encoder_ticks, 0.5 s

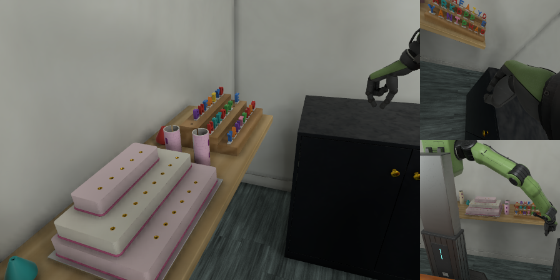R joints -53 64 56 25 81, 132 -646 106, -4 7 -100, 95 -32 -6, 2, tips 16 34 123, 16 57 123, 6 44 73, -10 40 65. Torso joints 899. Base. Camera 137 355 478, 45 -75 -48, -87 -49 -4
1444,2776,2684,2335,2970,2,16,34,123,16,57,123,6,44,73,-10,40,65,899,0,0,2048

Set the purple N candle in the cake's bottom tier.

1443,2778,2688,2331,2972,10,15,28,125,15,64,126,6,44,74,-10,40,66,899,0,0,2081
